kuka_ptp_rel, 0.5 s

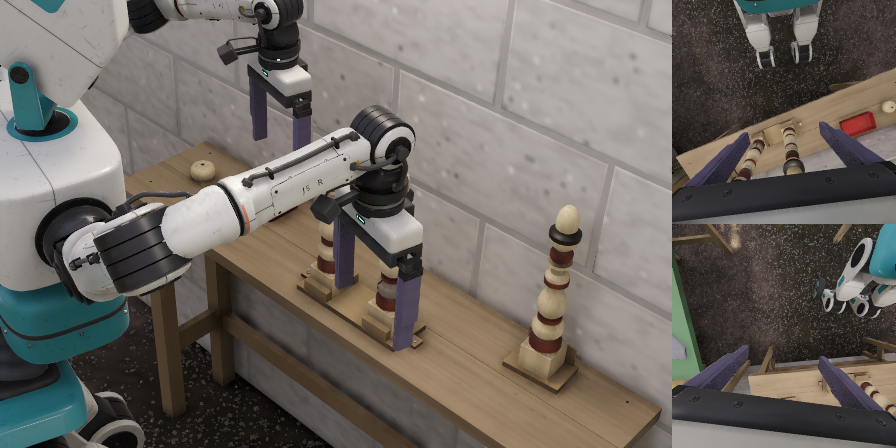R joints 11 128 -2 93 129 -98 2, 330 -492 388, 0 0 -100, 0 100 0, 128. L joints 115 0 -86 68 -67 103 -108, 438 -48 354, 0 0 -100, 0 100 0, 128. Torso joints 298. Base. Camera -253 -1316 1256, 43 68 -59, 85 -52 2

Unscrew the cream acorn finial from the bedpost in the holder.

R: PTP_REL {A1 -0.15, A2 0.07, A3 0.13, A4 0.07, A5 0.06, A6 0.09, A7 0.13}
L: PTP_REL {A1 -0.01, A2 0.11, A3 0.01, A4 0.11, A5 0.01, A6 -0.02, A7 0.01}
SET_base({forward 15.8, left -0.9, turn_left -8.75})
